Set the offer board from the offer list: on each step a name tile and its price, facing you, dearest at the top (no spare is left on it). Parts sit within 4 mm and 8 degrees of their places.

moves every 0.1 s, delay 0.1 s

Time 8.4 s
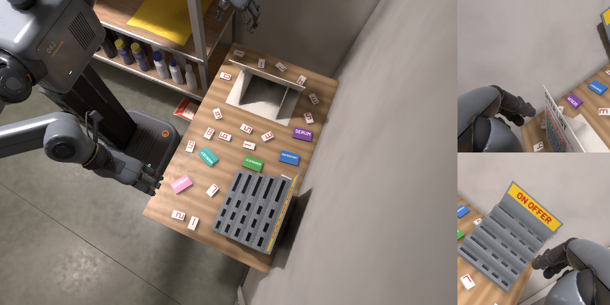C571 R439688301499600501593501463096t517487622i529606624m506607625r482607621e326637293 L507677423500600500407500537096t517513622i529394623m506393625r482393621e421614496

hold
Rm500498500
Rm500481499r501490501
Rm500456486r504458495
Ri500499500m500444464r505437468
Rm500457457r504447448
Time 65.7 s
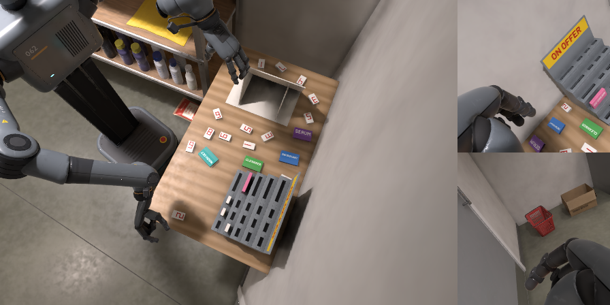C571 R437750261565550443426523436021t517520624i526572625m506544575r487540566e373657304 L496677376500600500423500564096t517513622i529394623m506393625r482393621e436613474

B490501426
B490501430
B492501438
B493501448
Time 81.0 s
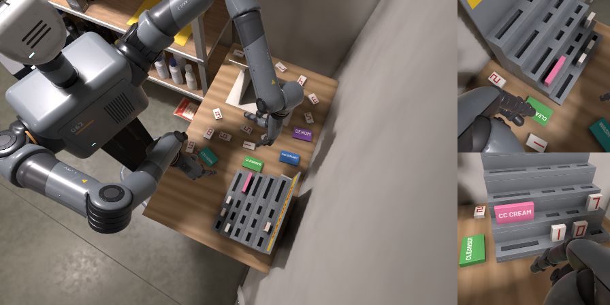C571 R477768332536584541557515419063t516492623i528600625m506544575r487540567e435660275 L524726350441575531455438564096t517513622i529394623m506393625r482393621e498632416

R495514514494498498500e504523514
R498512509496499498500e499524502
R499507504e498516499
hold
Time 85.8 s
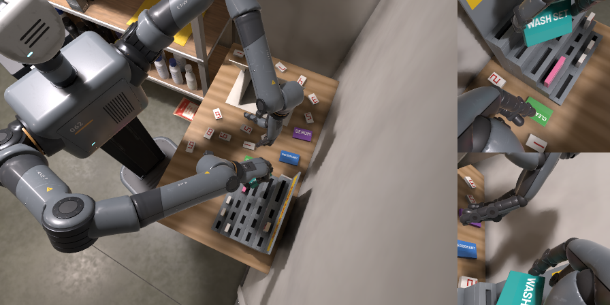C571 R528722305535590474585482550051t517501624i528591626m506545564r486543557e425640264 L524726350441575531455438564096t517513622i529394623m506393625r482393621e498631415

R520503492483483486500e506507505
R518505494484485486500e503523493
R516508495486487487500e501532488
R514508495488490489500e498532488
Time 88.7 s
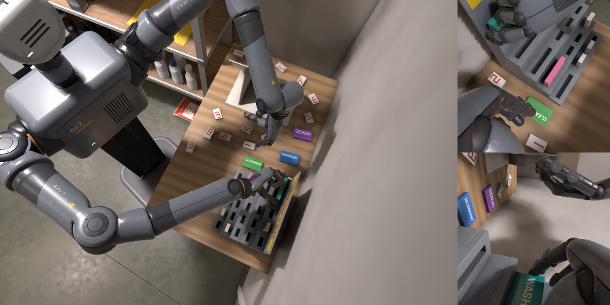C571 R545733300579552467544488589051t517501624i528591626m506545564r486543557e427665261 L524726350441575531455438564096t517513622i529394623m506393625r482393621e498631415

Rt501504500i500496500
R499499500t500499500i500501500
R500498500t500499500i500501500
R499497500t500498500i500502500
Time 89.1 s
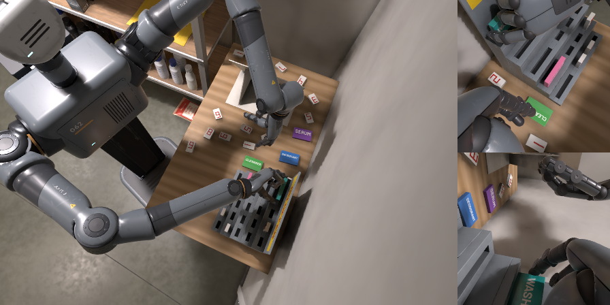C571 R545734300579552467544488589052t517500624i528592626m506545564r486543557e427666261 L524726350441575531455438564096t517513622i529394623m506393625r482393621e498631415

R495494502t500498500i500502500
R490490504501501501500
R489490504506504504500t500498500m500500501r500500501
R490492503511507508500t500498500i500502500m500499505r500499505
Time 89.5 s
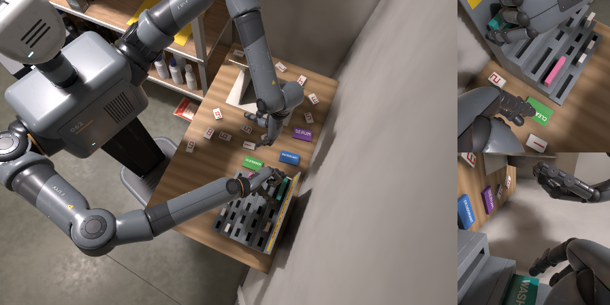C571 R543731300578553467545488589056t517497624i528595626m506545564r486543557e426664260 L525726350441574531455438564096t517513622i529394623m506393625r482393621e498631415

R489493502515510511500t500498500i500503500m500500506
R487493502518513513500t500502500i500499500m500499510r500498509
R485492503519515514500t500509500i499493499r500498506
R483491503520517515500t500511500i499491499
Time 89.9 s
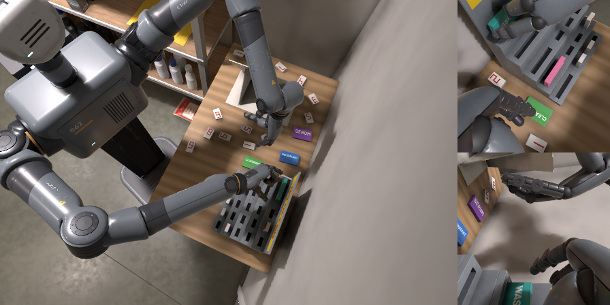C571 R537729302565570470559478578059t517495624i528597626m506544570r487542562e426655260 L524726350441574531455438564096t517513622i529394623m506393625r482393621e498631415

R481493504520518516500t500510499i499491499e498471507
R481494505519520516500t500510500i499489500
R481496506519521515500t500511500i499487500
R481497506518521514500t500503500i500497500
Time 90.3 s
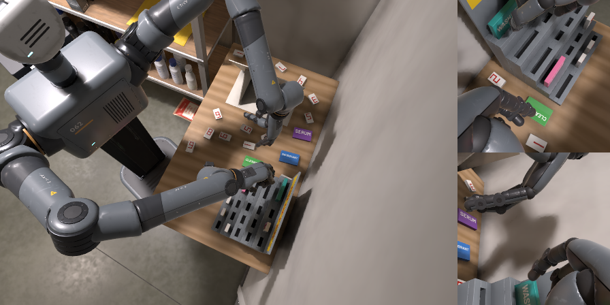C571 R529726303540589479583476551039t517508623i527585625m506544575r487540566e425643262 L524726350441574531455438564096t517513622i529394623m506393625r482393621e498631415

R482498506517522513500t500508499i499493499m500500498r500500498
R482500507517523512500t500499500i500497500m500501500r500500501
R482501507516525511500t500502500m500500501r500500501
R482502508515525511500i500498500m500500501r500500501
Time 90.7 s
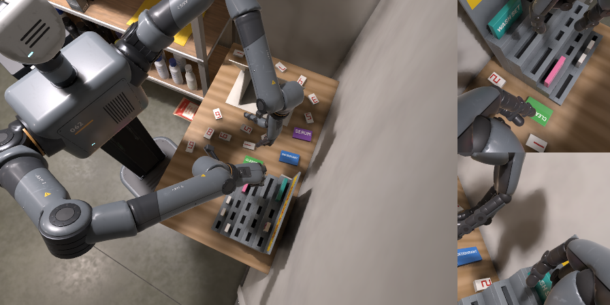C571 R520726307517598495598484515027t517516623i526575624m506544574r487540566e423642261 L524726350441574531455438564096t517513622i529394623m506393625r482393621e498631415

R483503509515525510500t500509499i499491499m500500498r500500498
R484505509515526509500t500501500i500499500m500500499r500500499
R484506508514527509500t500501500i500503500m500500501r500500501e503498504
R484507509513527509500m500500501r500500501
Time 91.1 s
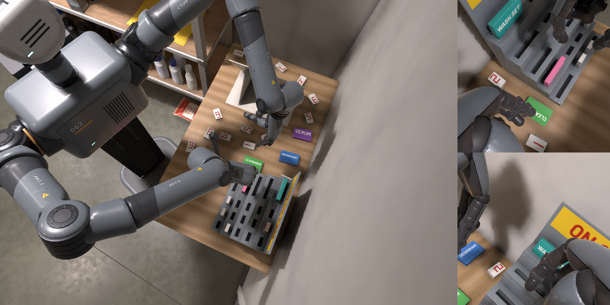C571 R512727311504599514597500474021t517520623i526570624m506544574r487540566e423642261 L524726350441575531455438564096t517513622i529394623m506393625r482393621e498631415

R485508509513527508500t500499500m500500501
R485510510513528507500
R484510510512528507500
R484511510512528507500
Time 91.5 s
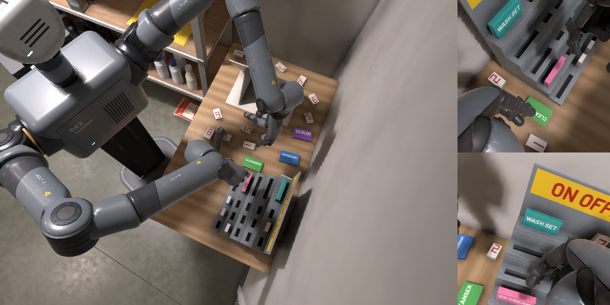C571 R506731315502595532578519440025t517518623i526575624m506544575r487540567e424642262 L524726350441575531455438564096t517513622i529394623m506393625r482393621e498631415

R485512511511528507500
R485513511511528507500
R484513512511529507500
R484514511510529508500
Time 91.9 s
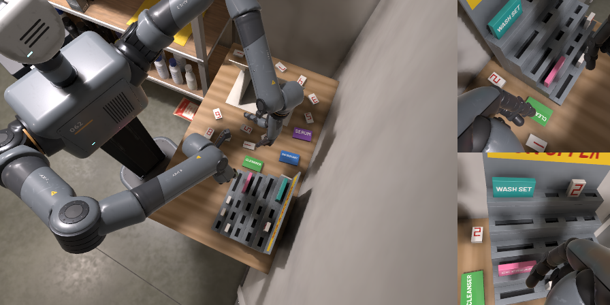C571 R499736321509589546544538419026t517517623i526575624m506544575r487540567e426645263 L524726350441575531455438564096t517513622i529394623m506393625r482393621e498631415

R484515512509528508500
R484516512509528508500e507511507
R484517513508529508500
R484516514508529508500
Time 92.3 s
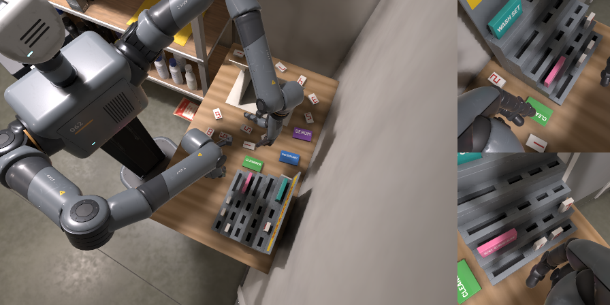C571 R493742326520583552502552415026t517517623i526575624m506544575r487540567e429650265 L524726350441575531455438564096t517513622i529394623m506393625r482393621e498631415

R483517514507529509500
R483518514507528510500
R483518515506528510500
R483517514505528510500
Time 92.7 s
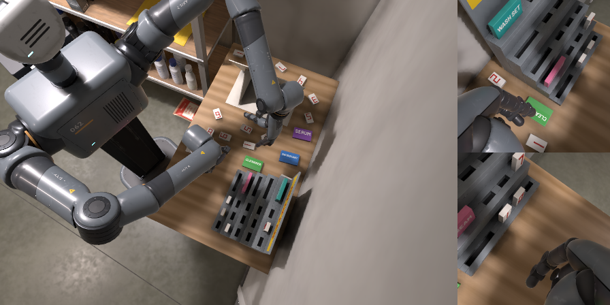C571 R486749332531581549460558429026t517517623i526575624m506544575r487540567e431657267 L524726350441575531455438564096t517513622i529394623m506393625r482393621e498631415

R482517515505528512500
R482517516504528512500
R482517517503528513500
R481516517503527514500
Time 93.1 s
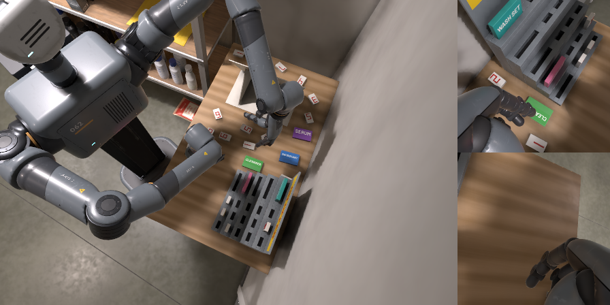C571 R479757338537584540427553457026t517517623i526575624m506544575r487540567e433665270 L524726350441575531455438564096t517513622i529394623m506393625r482393621e498631415

R482515517502527514500
R482515517500526515500
R482513518499525516500
R483512518498525517500
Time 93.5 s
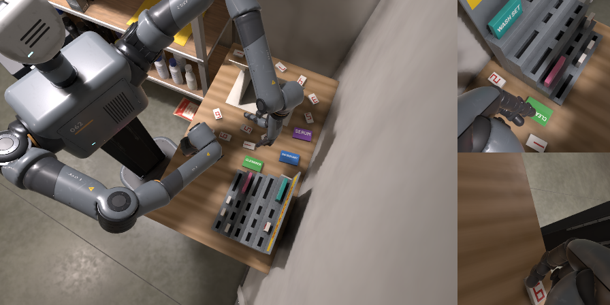C571 R471763345532591527407535492026t517517623i526575624m506544575r487540567e434674274 L524726350441575531455438564096t517513622i529394623m506393625r482393621e498631415

R485509517496523517500
R487507516495520516500e499524514
R489506514495517514500e496530513
R492505512494515513500e494528513
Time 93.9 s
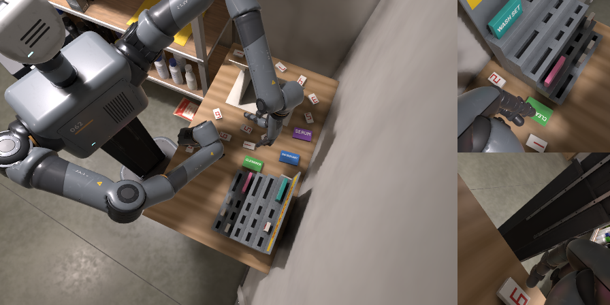C571 R464768352515598514404512524026t517517623i526575624m506544575r487540567e435683280 L524726350441575531455438564096t517513622i529394623m506393625r482393621e498631415

R495504510494512510500e496522515
R497505508494510508500e498515514
R499508505495507506500e500509513
R499511503497504504500
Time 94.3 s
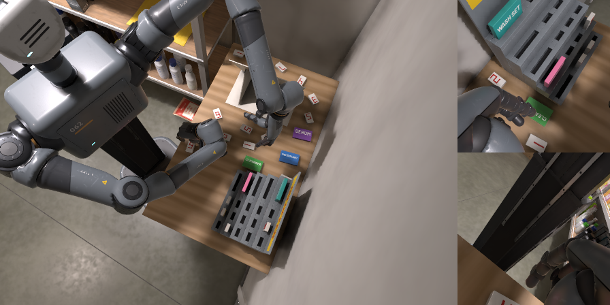C571 R461770356501600503409499542026t517517623i526575624m506544575r487540567e433692287 L524726350441575531455438564096t517513622i529394623m506393625r482393621e498631415

R500507501
hold
hold
R499509500e497508503
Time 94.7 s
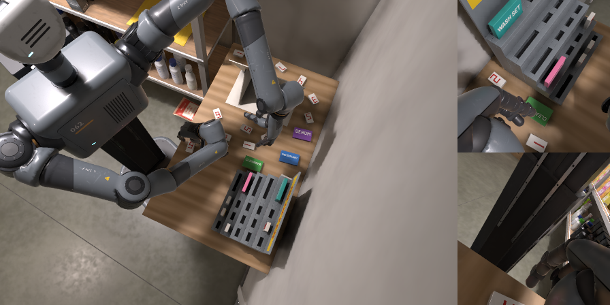C571 R461773357497600501411497545026t517517623i526575624m506544575r487540567e433694290 L524726350441575531455438564096t517513622i529394623m506393625r482393621e498631416

R499517500e494515506
R499518500e494515507
R500515500e494512506
R500511500e495509505
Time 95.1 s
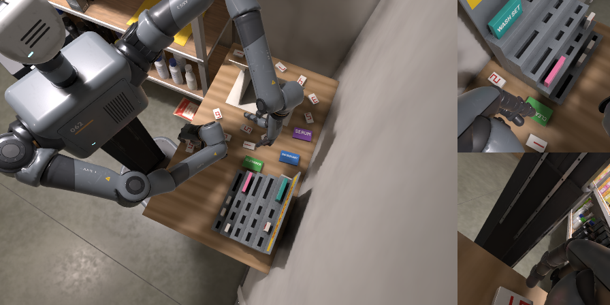C571 R461778357497600501411497545026t517517623i526575624m506544575r487540567e431699292 L524726350441575531455438564096t517513622i529394623m506393625r482393621e498631416

R499506500t500503500i500498500e496507502
Rt500509500i499493500e498504501
R500502499t500512500i499489500
Rt500502500i500498500
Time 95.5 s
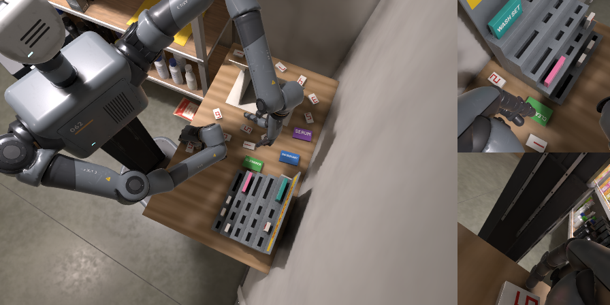C571 R460781357498600501411498545024t517518623i526573625m506544575r487540567e430702293 L524726350441575531455438564096t517513622i529394623m506393625r482393621e498631415

R499502500t501507499i500496499m500500499r500500499
R499499501500500500500t501514497i499490497m500500497r500500497
R499495500t502521495i499483495
R499488500i499484495m500500497r500500497
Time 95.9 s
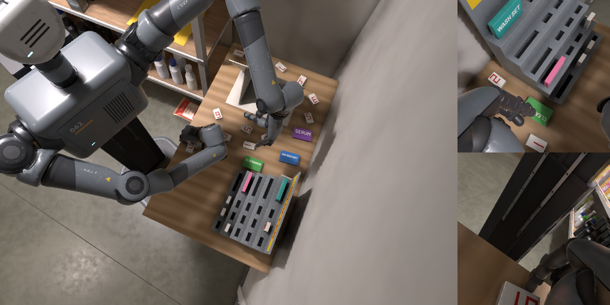C571 R461781357498600500411498545014t517525623i525567624m506544574r487540566e430702293 L524726350441575531455438564096t517513622i529394623m506393625r482393621e498631415

R500484500m500500497r500500497
R500488500m500500497r500500497
Rt504516496m500500497r500500497
Ri499484495m500500497r500500497
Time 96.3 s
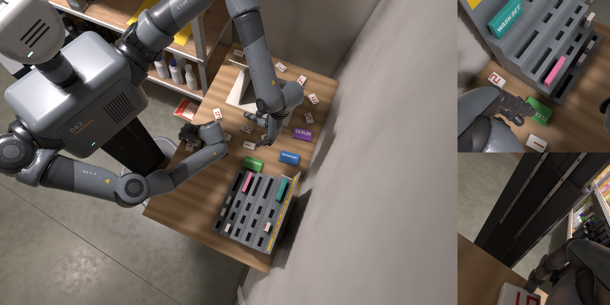C571 R461776357498600501411498545012t515527623i525566624m506544570r487540562e431700290 L524726350441575531455438564096t517513622i529394623m506393625r482393621e498631415

hold
R500499499m500500497r500501498
R502492495501503496500
R504484491502506492500m500500497r500501498
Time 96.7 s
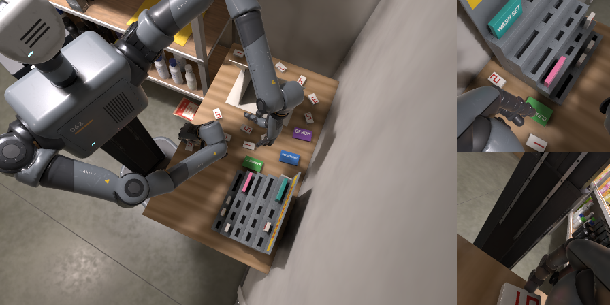C571 R461776357498600501411498545012t515527623i525566624m506544567r487540559e431700290 L524726350441575531455438564096t517513622i529394623m506393625r482393621e498631415

R508478483502507489500
R513476477502508486500
R518474471503509483500m500501499r500502499
R521473466503510482500
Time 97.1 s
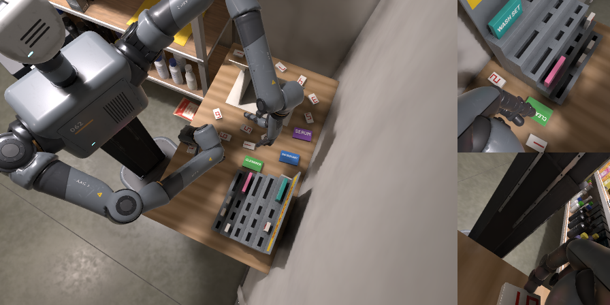C571 R465767351514599503416510554012t515526623i525566624m506544564r487541557e428694276 L524726350441574531455438564096t517513622i529394623m506393625r482393621e498631415

R521474461504510481500
R521475459505510480500
R520477459506511481500
R520479458507511481500
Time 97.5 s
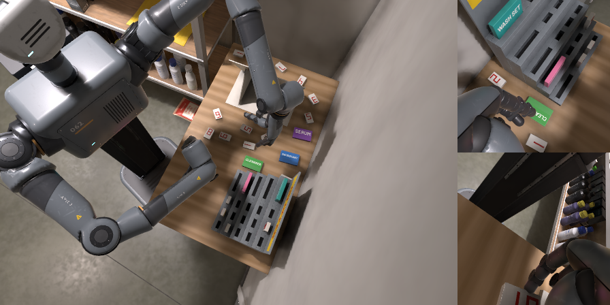C571 R475756335542591504431529567013t515526623i525566624m506545563r486543556e418687257 L525726350441574531455438564096t517513622i529394623m506393625r482393621e498631415

R519480457508511480500
R518482458509512480500
R517483459510512481500t505516496
R517484459511513481500
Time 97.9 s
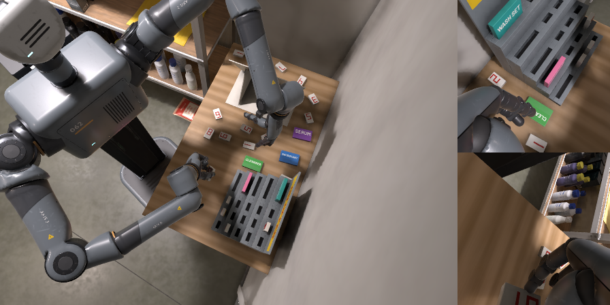C571 R484747317567574504454537581013t515526623i525566624m506545563r486543556e400686243 L524726350441574531455438564096t517513622i529394623m506393625r482393621e498631415

R517485460512513481500
R517486461512513481500
R518487460512514481500
R520488460512515481500
